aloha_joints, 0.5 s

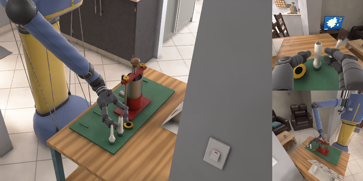R joints 94 38 -148 99 -2 -66 -126, 923 -408 960, 86 -30 -41, -34 -94 -1, 40, tips 0 -32 176, 15 30 178, -15 30 178. Torso joints 894. Base. Camera 1561 -1261 2030, -42 65 -63, 82 58 5
[1.646, 0.670, -2.577, 1.731, -0.041, -1.160, -2.191, 0.26, 0.000, -0.032, 0.176, 0.015, 0.030, 0.178, -0.015, 0.030, 0.178, 0.894, 0.000, 0.000, 0.000]

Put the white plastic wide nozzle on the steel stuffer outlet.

[1.641, 0.675, -2.572, 1.730, -0.030, -1.157, -2.205, 0.15, 0.000, -0.021, 0.176, 0.015, 0.019, 0.178, -0.015, 0.018, 0.178, 0.894, 0.000, 0.000, 0.000]
